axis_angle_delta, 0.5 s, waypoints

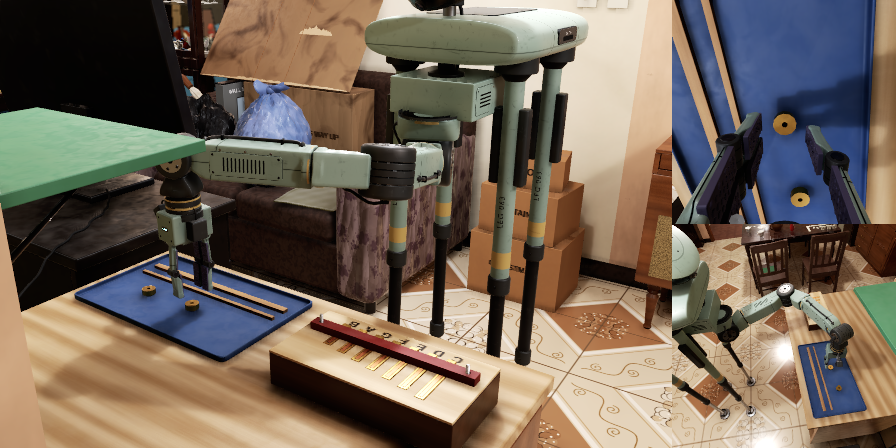R 741 -209 59, -1 0 -100, 99 -14 -1, 42. Base. Camera 1513 684 612, -76 -55 -35, -59 81 0

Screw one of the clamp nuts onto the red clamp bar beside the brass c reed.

position: 0.1 0.0 -2.5; rotation: -0.54 -0.84 -0.03 0.5
base: 0.0 0.0 0.0
